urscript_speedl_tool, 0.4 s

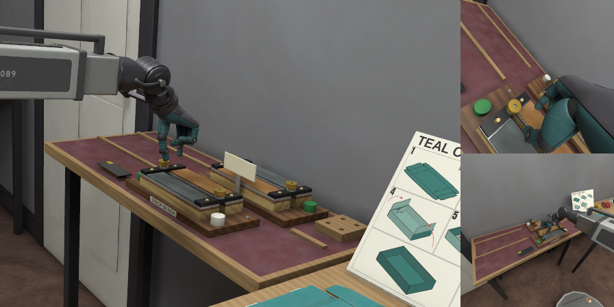R -100 422 1410, 0 100 1, 57 -1 82, 16, tips 15 23 122, 15 72 123, 6 36 87, -8 32 78, -18 32 70. Base. Camera 527, 2 28 96, 100 -9 0

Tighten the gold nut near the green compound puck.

speedl(in_tool([0.058, 0.020, 0.008, 0.01, -0.02, -0.67]), a=5)
rq_move(213)
set_thumb([0.000, 0.000, 0.000])
set_index([0.000, 0.000, 0.000])
set_middle([0.000, 0.000, 0.000])
set_ring([0.000, 0.000, 0.000])
set_little([0.000, 0.000, 0.000])
set_base([0.000, 0.000, 0.000])
